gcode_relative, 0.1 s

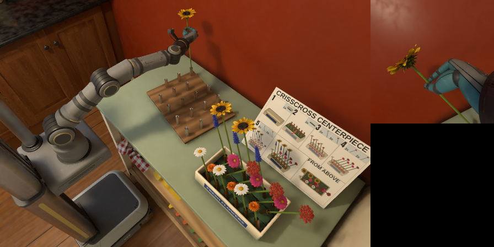R 779 21 297, 52 84 -16, 85 -52 5, 0, tips 13 31 104, 14 46 106, 5 37 57. Base. Camera 34 -748 1017, 40 43 -81, 72 -69 -1

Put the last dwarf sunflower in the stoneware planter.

G91 G1 X-0.2 Y1.9 Z14.0
